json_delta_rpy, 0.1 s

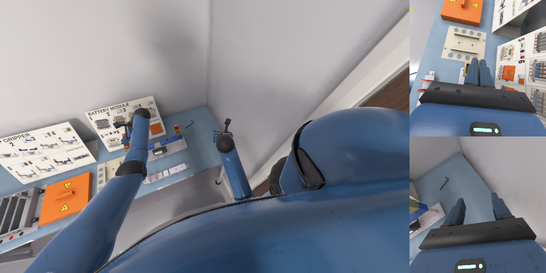R 472 -299 241, 66 -33 -67, -45 -89 0, 60. L 661 229 214, 2 72 -69, 100 -3 0, 7. Base. Camera 95 -29 887, 51 -22 -83, -41 -91 0

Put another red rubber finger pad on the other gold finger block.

{"left": {"position": {"x": 0.0, "y": 0.1, "z": -2.3}, "grip": 0.00}}
